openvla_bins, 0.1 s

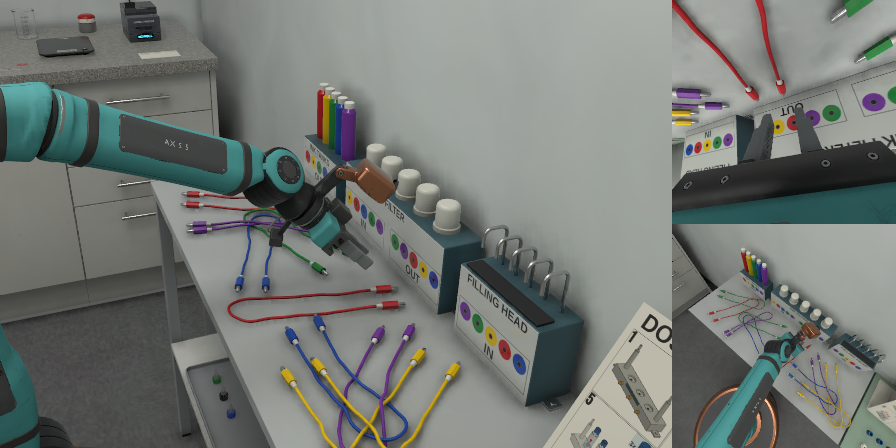R 47 57 1251, 68 59 44, -17 -46 87, 28. Camera 710, 2 -89 -46

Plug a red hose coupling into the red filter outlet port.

135 137 134 128 128 128 66
